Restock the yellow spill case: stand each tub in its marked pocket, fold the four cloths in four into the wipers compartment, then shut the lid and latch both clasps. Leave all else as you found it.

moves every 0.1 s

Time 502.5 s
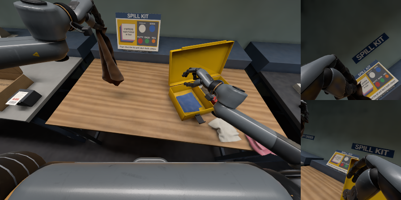C555 R549595348446570547492441580027t517525623i525569625m506568624r487540567e624578231 L448542373513574565486567427000t516463624i524452624m506453625r486458556e381520254 E500555

R478502504502504515500
R478502504502504515500
R478502504502503514500
R478502504502504514500
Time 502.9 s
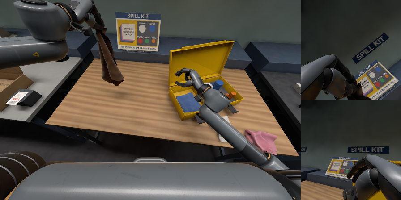C555 R538595350434554552511439578027t517525623i525569625m506568624r487540567e611598230 L448542373513574565486567427000t516463624i524452624m506453625r486458556e381520254 E500555

R478502504502504515500
R478503505502504515500
R477503505502504514500
R475503506500503515500
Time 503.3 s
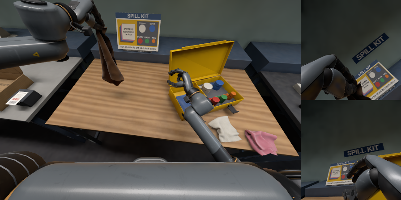C555 R529596352428539557527441576027t517525623i525569625m506568624r487540567e590615227 L448542373513574565486567427000t516463624i524452624m506453625r486458556e381520254 E500555

R472504507499502515500
R469505509497501514500
R467506511495499514500
R466507513493498513500
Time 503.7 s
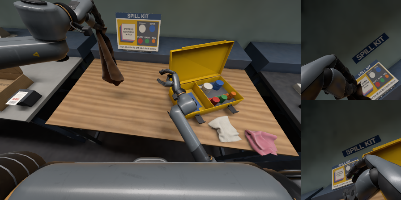C555 R516597356421525556540451578027t517525623i525569625m506568624r487540567e570622229 L448542373513574566486567427000t516463624i524452624m506453625r486458556e381520255 E500555

R465509514492497513500e474504517
R464508514492496512500e478502519
R464508514491495511500e477500518
R465508514491496511500e476499518
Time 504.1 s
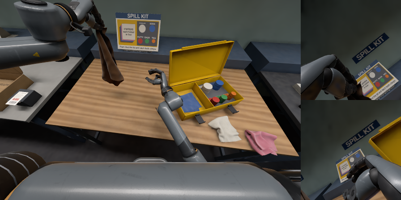C555 R498601363413515548542472586027t517525623i525569625m506568624r487540567e559623237 L448542373513574566486567427000t516463624i524452624m506453625r486458556e381520254 E500555

R464509514491496511500e476499518
R465509514491496511500e479498519
R467508513492496511500e483496519
R470507512493496510500e486495518
